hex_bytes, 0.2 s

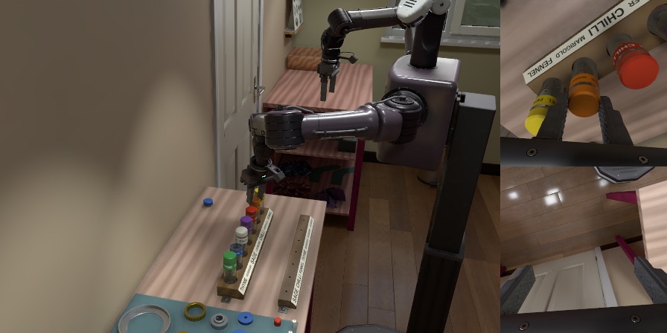R 304 548 1741, 0 100 0, -41 0 -91, 110. L 24 787 1348, -11 98 14, -80 0 -60, 33. Base. Camera 912, 0 44 90, 100 -1 0

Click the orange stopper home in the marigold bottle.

7DB7FE80E80080080000078D82172D8057E47FDC937FE7FF7FD
